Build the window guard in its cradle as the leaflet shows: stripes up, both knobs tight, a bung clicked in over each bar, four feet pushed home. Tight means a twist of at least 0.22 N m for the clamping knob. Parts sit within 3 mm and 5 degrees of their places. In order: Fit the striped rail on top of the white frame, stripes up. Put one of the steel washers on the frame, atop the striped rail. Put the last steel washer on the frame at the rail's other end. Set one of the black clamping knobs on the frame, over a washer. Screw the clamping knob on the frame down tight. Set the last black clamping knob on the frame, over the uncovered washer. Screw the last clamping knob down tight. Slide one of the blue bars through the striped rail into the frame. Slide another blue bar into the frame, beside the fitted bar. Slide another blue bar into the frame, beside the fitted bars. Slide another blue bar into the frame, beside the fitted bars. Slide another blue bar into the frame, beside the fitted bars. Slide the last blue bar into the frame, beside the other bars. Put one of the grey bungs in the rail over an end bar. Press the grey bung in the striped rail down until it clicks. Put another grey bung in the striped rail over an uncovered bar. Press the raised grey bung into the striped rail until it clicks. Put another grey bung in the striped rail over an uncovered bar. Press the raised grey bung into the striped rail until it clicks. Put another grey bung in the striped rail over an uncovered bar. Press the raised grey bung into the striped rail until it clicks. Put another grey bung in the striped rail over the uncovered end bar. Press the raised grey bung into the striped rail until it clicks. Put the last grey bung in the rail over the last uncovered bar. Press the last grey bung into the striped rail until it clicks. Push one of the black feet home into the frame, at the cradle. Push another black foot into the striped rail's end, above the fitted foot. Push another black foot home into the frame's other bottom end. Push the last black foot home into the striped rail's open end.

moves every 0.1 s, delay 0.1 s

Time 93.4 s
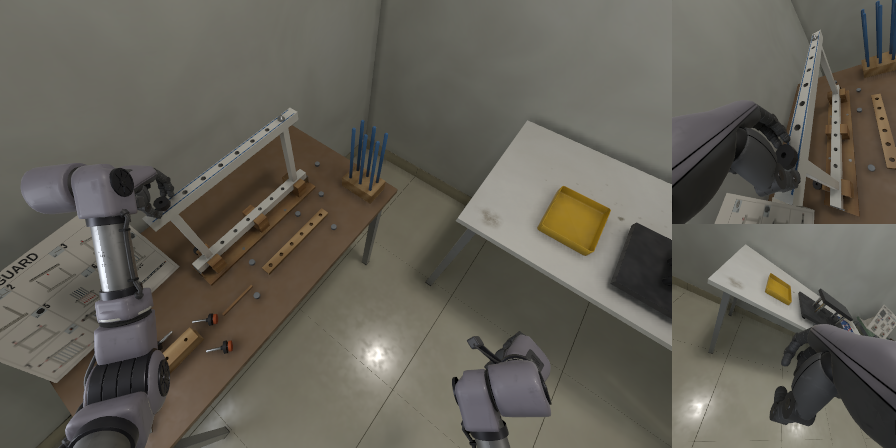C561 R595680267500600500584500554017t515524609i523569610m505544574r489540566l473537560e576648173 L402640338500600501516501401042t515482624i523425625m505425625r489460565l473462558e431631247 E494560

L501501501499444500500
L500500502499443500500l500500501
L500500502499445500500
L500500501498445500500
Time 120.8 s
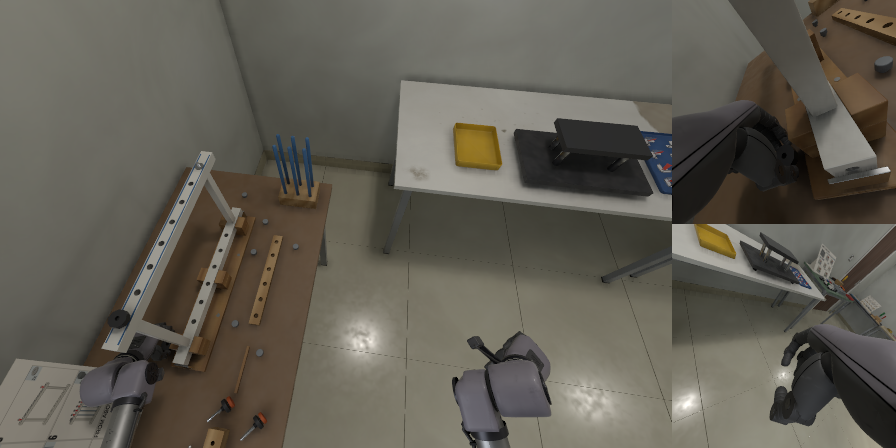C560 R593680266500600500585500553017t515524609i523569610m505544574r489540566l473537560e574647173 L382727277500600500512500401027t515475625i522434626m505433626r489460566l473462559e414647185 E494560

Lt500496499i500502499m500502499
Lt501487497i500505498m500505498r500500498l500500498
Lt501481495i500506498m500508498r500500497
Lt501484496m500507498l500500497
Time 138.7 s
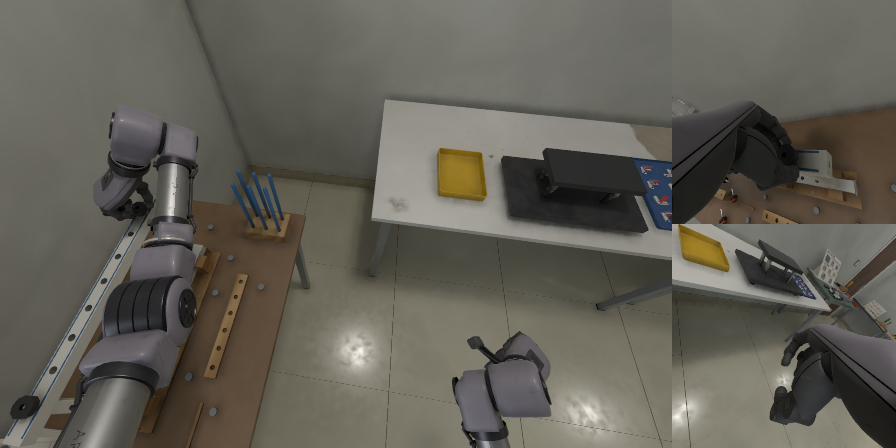C560 R592680270500600500585500552017t515524609i523569610m505544574r489540566l473537560e572648176 L389640341500600501591499542029t515475625i522432625m505431625r489460566l473463559e437605275 E494560

Lt501488497i500505499m500509498r500500499l500500499
L500501500t502476493i499510497m500513496r500500497l500500497
L500501500500513500500t502476493
L500501500500534500500i499510497m500512496r500500497
L501501500500550500500r500500497l500500498
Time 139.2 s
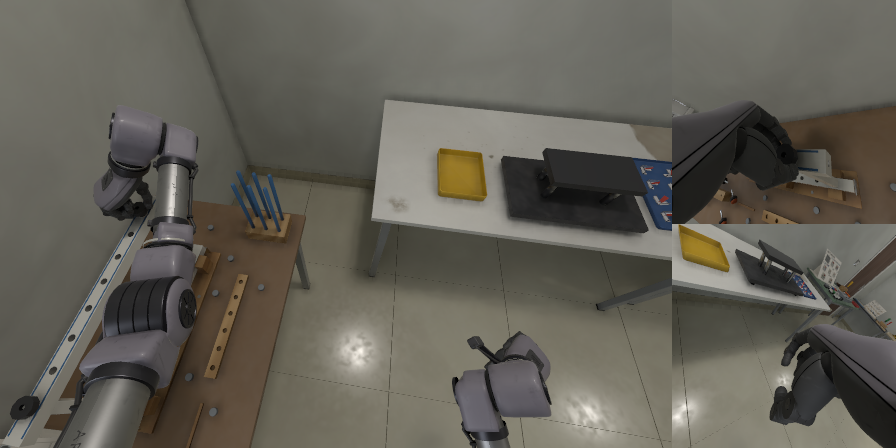C560 R592680270500600500585500552017t515524609i523569610m505544574r489540566l473537560e572648176 L388640341501600501595499532025t515473624i522434625m505433625r489460563l473463557e437612271 E494560

L501501499500555501500t502475492i499511497m500514495l500500498
L501501499501555501500t503472490i499513496m500515494r500500497l500500498
L500500499501556501500t503469488i499514495m500517493r500499497l500499498
L500500499501556500500l500499498
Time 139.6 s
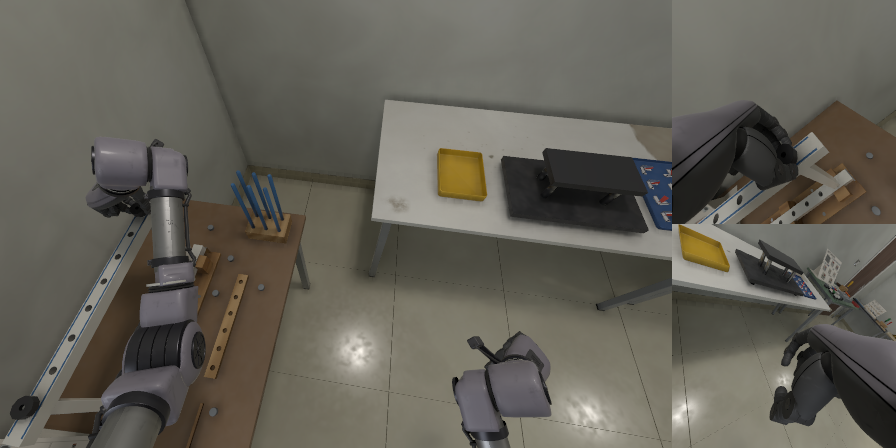C560 R592680270500600500585500552017t515524609i523569610m505544574r489540566l473537560e572648176 L389640341500600500586500450024t515473624i522434625m505433625r489460559l473462554e433628259 E494560

L500500499500555500500r500499498l500499498
L500500499501554500500i499514496r500499498l500499498
L499500499501556500500
L499500499501555500500
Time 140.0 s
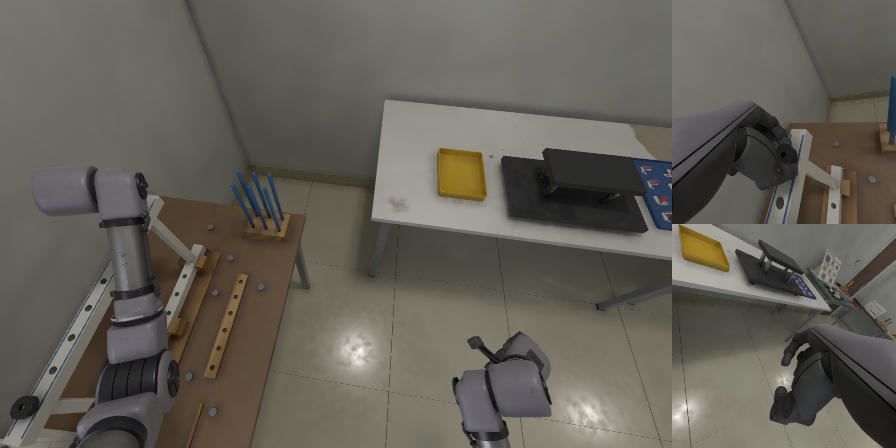C560 R592680270500600500585500552017t515524609i523569610m505544574r489540566l473537560e572648176 L389640340500600500527500404024t515473624i522434625m505433625r488458557l473461552e419630250 E494560

L499500499501555500500r500498499l500499499
L499500500501555499500
L498500500501555499500t503471490m500516494
L498500500501553499500t501486496i500506498m500508497r500501500
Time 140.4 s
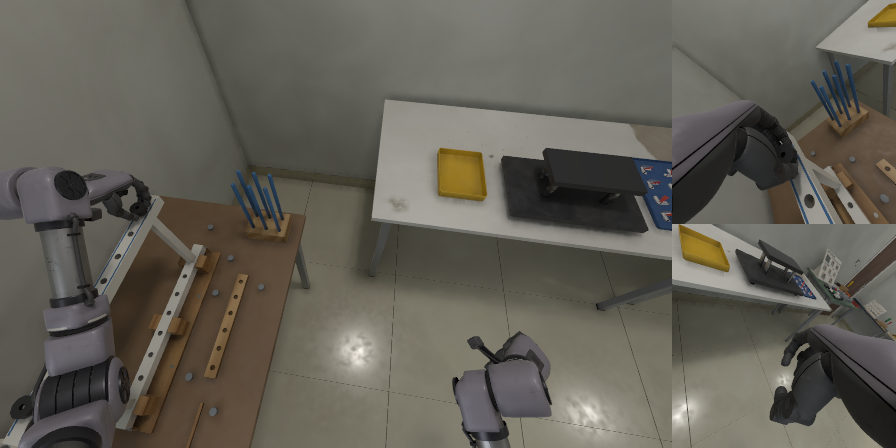C560 R592680270500600500585500552017t515524609i523569610m505544574r489540566l473537560e572648176 L389640340500600500452500412024t515473624i522434625m505434625r488457556l472460551e406621252 E494560

L499500501500552500500t500499500i500499500m500499500l500501501
L500500501500542500500t500501500
L501499500500525499500i500499500m500499500
L500500500500500500500t499500500i500499500m500499500
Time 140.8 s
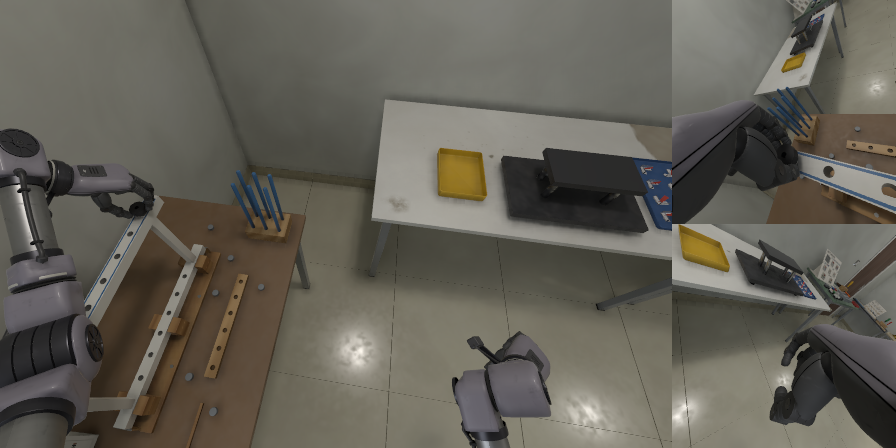C560 R592680270500600500585500552017t515524609i523569610m505544574r489540566l473537560e572648176 L388640340500600501413500450028t517476625i522433625m505432626r488458556l473461552e406604264 E494560

L500500500500476500500i500499500m500498500
L500500500500459500500t498504499i500495500m500495500r500501501
L501500499500450499500t499508499i501491500m500493500r500501505l500501504
L501500500500446499500t499506500i501490500m500495500r500501506l500501505
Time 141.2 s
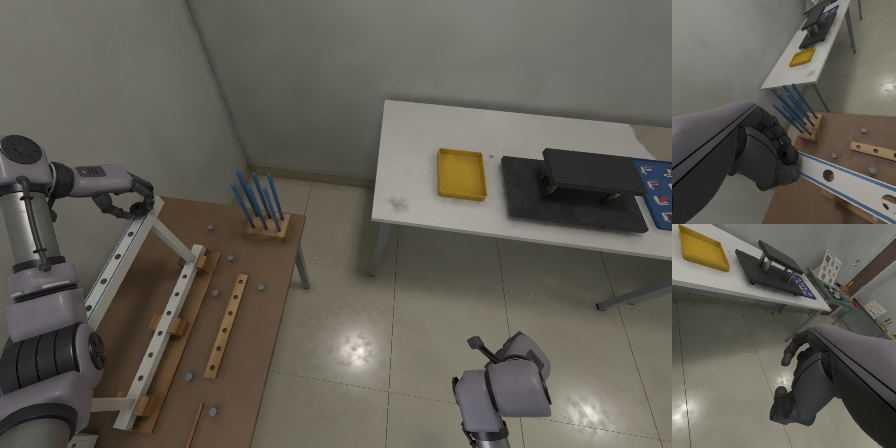C560 R592680270500600500585500552017t515524609i523569610m505544574r489540566l473537560e572648176 L388640340500600500444500417037t515479624i523427625m505427626r488459557l473461552e405618254 E494560

L502501501500445499500t500503500i500496500r500500507l500501505
L501500501500446499500i500502500r500501505l500500504
L501500501500445500500t500499500r500501504l500500503
L501500501500446501500
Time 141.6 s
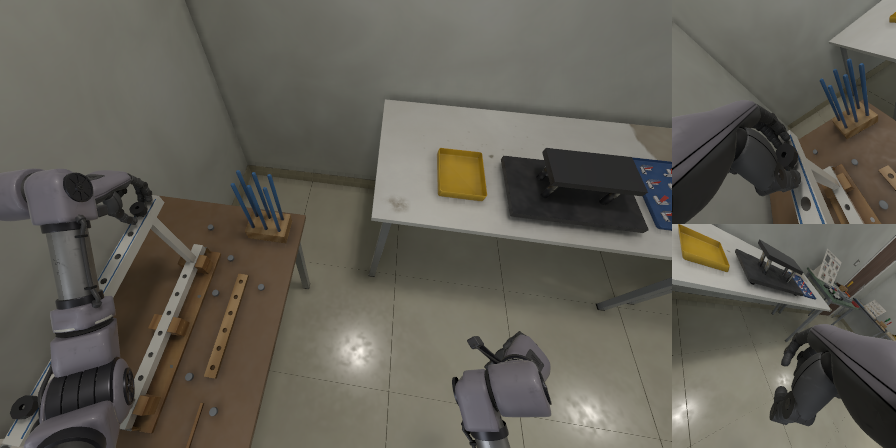C560 R592680270500600500585500552017t515524609i523569610m505544574r489540566l473537560e572648176 L389640340501600500509500400043t515482624i523424625m505425626r489460564l473462558e416630249 E494560

L501501501499446501500
L500500502499446500500
L500500502499445500500
L500500501499444501500
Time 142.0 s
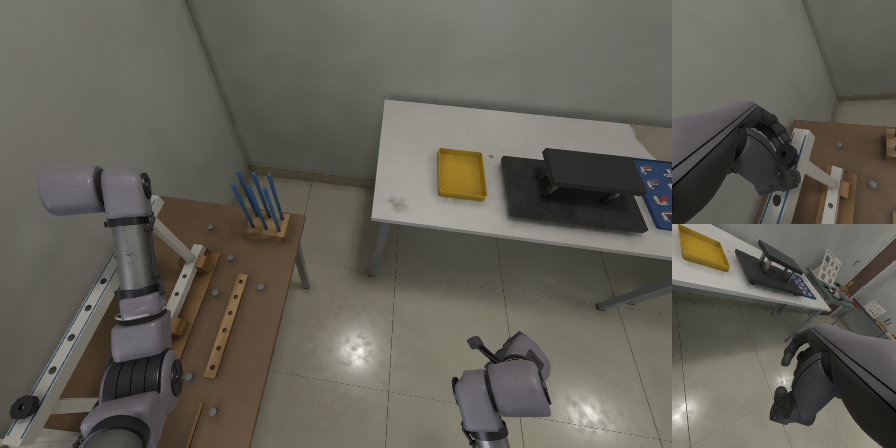C560 R592680270500600500585500552017t515524609i523569610m505544574r489540566l473537560e572648176 L389640341502600501576500435041t515481624i523425625m505425626r489460566l473462559e431629257 E494560

L500500501498445501500
L500500501498444500500t500498500i500502500m500503500
L500500501498445500500t500495500i500504500m500506500
L499499500499451500500i500504500
